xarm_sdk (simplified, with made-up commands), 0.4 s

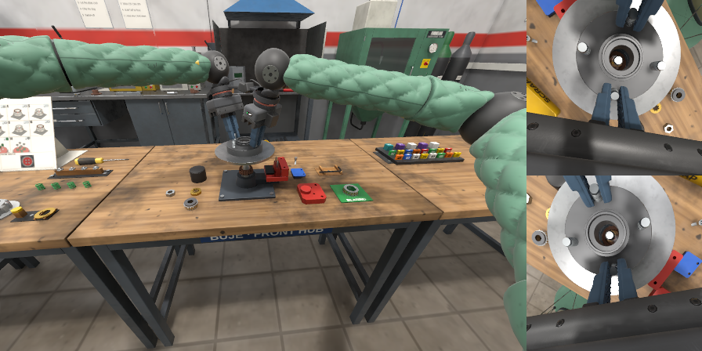R 719 -43 182, 21 21 -95, 70 -71 0, 11. L 787 25 181, -22 -22 -95, -70 71 0, 11. Base. Head -6 31. Camera 155 -10 409, 84 -9 -53, -10 -99 0
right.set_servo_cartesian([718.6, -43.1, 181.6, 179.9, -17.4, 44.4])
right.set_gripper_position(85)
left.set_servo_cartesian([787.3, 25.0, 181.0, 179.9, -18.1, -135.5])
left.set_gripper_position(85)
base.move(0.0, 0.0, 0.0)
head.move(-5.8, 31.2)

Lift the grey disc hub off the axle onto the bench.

right.set_servo_cartesian([734.0, -31.3, 223.2, 179.8, -17.8, 44.6])
right.set_gripper_position(0)
left.set_servo_cartesian([803.8, 37.5, 221.8, 180.1, -18.0, -135.3])
left.set_gripper_position(0)
